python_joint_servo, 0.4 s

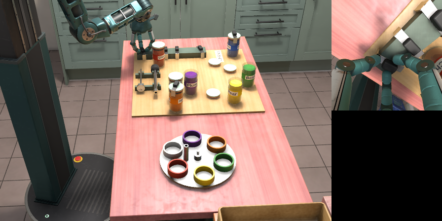R joints -45 7 97 38 -90 112, 286 306 54, 0 1 -100, 47 -88 -1, 26, tips 0 -21 152, 18 11 153, -19 11 153. Torso joints 812. Base. Camera 757 -1255 962, -18 77 -61, 98 22 -2
arm.servo_j([-0.789, 0.129, 1.695, 0.666, -1.574, 1.963])
arm.gripper.move(0.026)
arm.move_thumb(0.000, -0.021, 0.152)
arm.move_index(0.018, 0.011, 0.153)
arm.move_middle(-0.019, 0.011, 0.153)
torso.move(0.812)
base.move(0.000, 0.000, 0.000)

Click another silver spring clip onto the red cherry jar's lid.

arm.servo_j([-0.790, 0.129, 1.694, 0.665, -1.573, 1.963])
arm.gripper.move(0.000)
arm.move_thumb(0.000, -0.009, 0.147)
arm.move_index(0.002, 0.001, 0.145)
arm.move_middle(-0.003, 0.002, 0.145)
